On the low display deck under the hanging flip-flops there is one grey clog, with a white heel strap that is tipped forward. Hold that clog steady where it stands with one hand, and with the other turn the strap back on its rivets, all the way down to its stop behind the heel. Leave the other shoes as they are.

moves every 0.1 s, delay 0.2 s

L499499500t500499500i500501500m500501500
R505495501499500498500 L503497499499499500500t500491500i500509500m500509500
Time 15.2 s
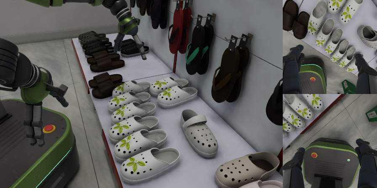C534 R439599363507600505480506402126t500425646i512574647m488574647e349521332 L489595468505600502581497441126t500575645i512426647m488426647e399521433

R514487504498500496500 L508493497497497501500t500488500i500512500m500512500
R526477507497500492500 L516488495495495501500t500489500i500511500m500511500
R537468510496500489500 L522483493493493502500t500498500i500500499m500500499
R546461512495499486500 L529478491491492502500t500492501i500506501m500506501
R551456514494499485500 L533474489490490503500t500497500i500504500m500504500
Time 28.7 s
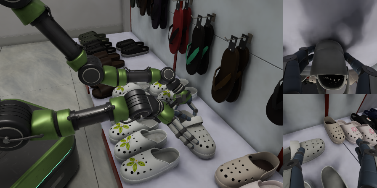C534 R544634390580557485492486401126t500425646i512574647m488574647e416595353 L550672442511586451599494512069t500542645i512456647m488455647e445607446

L487499494500496500500
hold
hold
hold
hold
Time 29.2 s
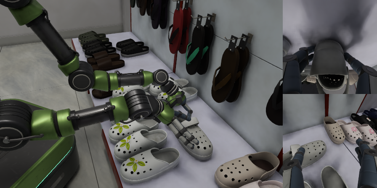C534 R544634390580557485492486401126t500425646i512574647m488574647e416595353 L546672440513586451598494516069t500542645i512456647m488455647e438611444

R502507500
R504516500
R507526501501499499500
R508532501502499499500
R508531502
R507528502502499499500
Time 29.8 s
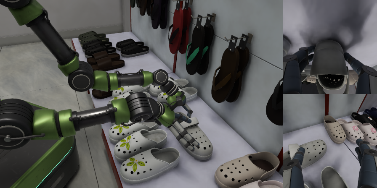C534 R546639390581557486492486401126t500425646i512574647m488574647e419593354 L546672440513586451598494516069t500542645i512456647m488455647e438611444

R506523503502499499500
R503519504503499500500
R500511506502499500500
R497503510
R493496514
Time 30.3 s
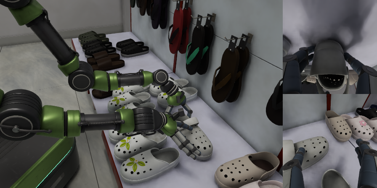C534 R549650392581557489493490401126t500425646i512574647m488574647e425586355 L546672440513586451598494516069t500542645i512456647m488455647e438611444

R490490517
R487487521
R484487525
R482490529
R481495530500501500500
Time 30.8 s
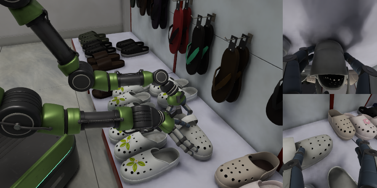C534 R546648398581557489494490401126t500425646i512574647m488574647e421589358 L546672440513586451598494516069t500542645i512456647m488455647e438611444

R481500531
R481505530
R482511528
R483516526
R485518521
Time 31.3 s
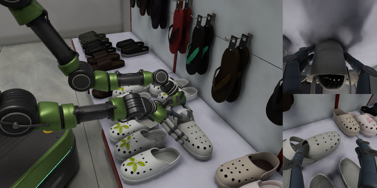C534 R539648409581557488493490401126t500425646i512574647m488574647e417591363 L546672440513586451598494516069t500542645i512456647m488455647e438611444

R487518517
R491516512
R493512509
R496507505
hold
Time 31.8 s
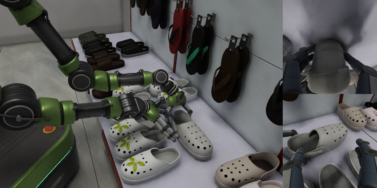C534 R534655417581557488493490401126t500425646i512574647m488574647e417589367 L546672440513586451598494516069t500542645i512456647m488455647e438611444

R498499499
R499493497t500498499
R500487495t500497499
R501483494
R502485494t500499500
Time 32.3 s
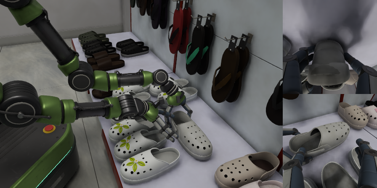C534 R534655417581557488492491401126t500426646i512574647m488574647e417590366 L546672440513586451599494516069t500542645i512456647m488455647e438611444

Rt500501500
hold
hold
R499498500
hold
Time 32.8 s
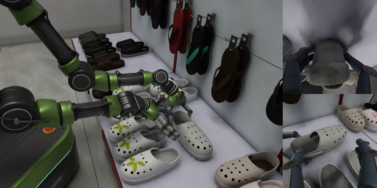C534 R534651416581557488493490401126t500425645i512574647m488574647e415592365 L546672440513586451598494516069t500542645i512456647m488455647e438611444

hold
R492490501
R485480501 L500499501500501500500
R473467499 L506499503500503500500
R464458495 L514499506500505500500
R457453491 L522499510500507500500
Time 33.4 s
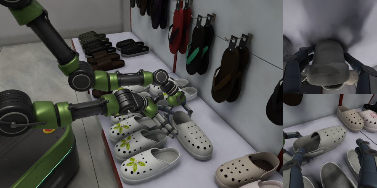C534 R530645416581557489493490401126t500425645i512574647m488574647e410597363 L547672440512586451599494515069t500542645i512456647m488455647e439611444

R453451487 L527499512500508499500
R452452485 L527498512500509499500
R453454483 L525498511501508499500
R459461483 L518498508
R467469486
